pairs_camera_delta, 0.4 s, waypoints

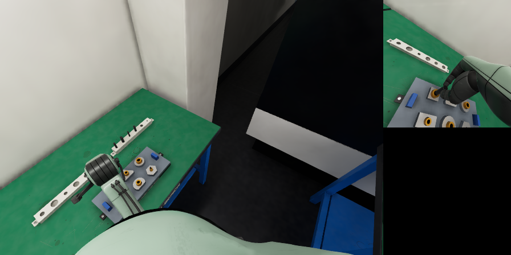R -346 211 717, 1 65 76, -70 -54 47, 3, tips 19 38 149, 22 69 151, 8 52 81, -13 50 71. Base. Camera 819, 0 -63 -77

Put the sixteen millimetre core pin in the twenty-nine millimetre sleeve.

position x=+0 y=+3 z=+5 rotation rx=-0.4 ry=+0.2 rz=-0.2 grip=-3 thumb thumb_x=+1 thumb_y=+5 thumb_z=-2 index index_x=+0 index_y=-5 index_z=-2 middle middle_x=+0 middle_y=+0 middle_z=+0 ring ring_x=+0 ring_y=+0 ring_z=+0 | base forward=+0 left=+0 turn_left=+0.0
